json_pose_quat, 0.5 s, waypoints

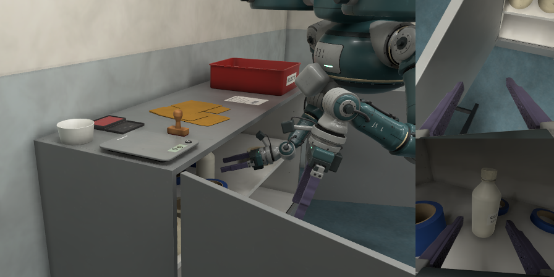R 294 -334 91, 87 -40 -29, -42 -91 0, 80. L 362 303 250, 29 -7 -96, -45 -89 -8, 80. Camera 788 1005 659, -29 -91 -31, -95 30 1
{"right": {"position": [0.294, -0.334, 0.091], "rotation": [0.127, 0.785, -0.173, 0.581], "gripper": 0.080}, "left": {"position": [0.362, 0.303, 0.250], "rotation": [0.003, -0.960, 0.235, -0.150], "gripper": 0.080}}

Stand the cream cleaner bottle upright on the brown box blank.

{"right": {"position": [0.377, -0.373, 0.081], "rotation": [0.129, 0.783, -0.171, 0.584]}, "left": {"position": [0.361, 0.303, 0.250]}}
